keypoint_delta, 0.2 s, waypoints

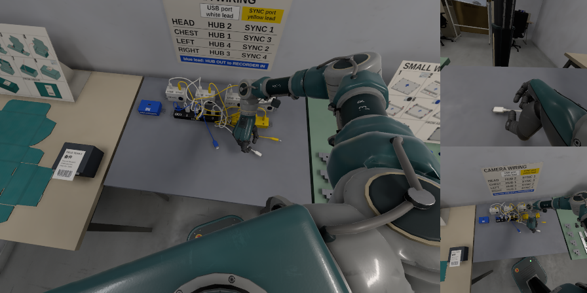R 126 697 315, 35 90 -26, -58 -1 -82, 8, tips 17 31 107, 18 64 108, 6 44 74, -10 40 66, -21 39 60. Base. Head -18 65. Camera 741, 0 91 41, 100 0 0

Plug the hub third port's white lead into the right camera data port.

R501510498501500501501500501t500500500i500500500m500500500r500500500l500499500 B500500500
